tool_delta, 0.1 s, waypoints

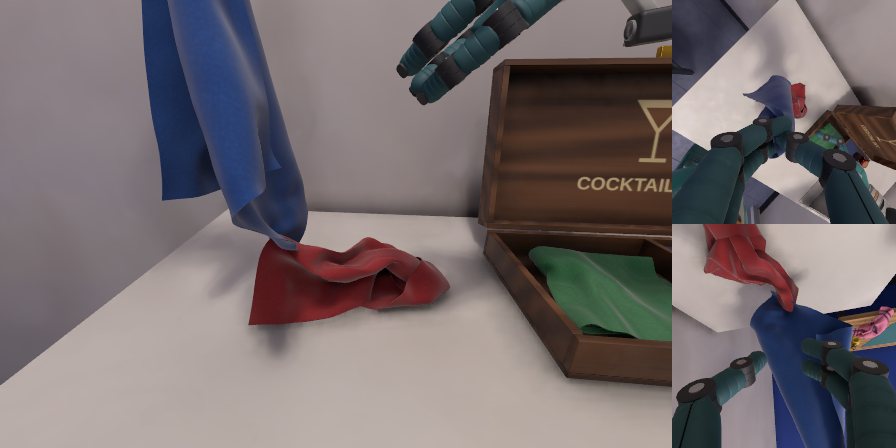R 70 -14 266, -73 67 14, -25 -6 -97, 33, tips 0 -26 146, 12 25 147, -12 25 146. L -108 -180 265, 18 95 25, 76 -30 57, 0, tips 0 -1 144, 12 -1 145, -12 -6 149. Base. Head 6 22. Camera 214, 0 37 93, 100 0 0

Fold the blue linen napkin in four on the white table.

R496504506491500491499t500500499i500500500m500501500 L500500500500500500500t500480487i500515492m500524488 B499500500 E498500
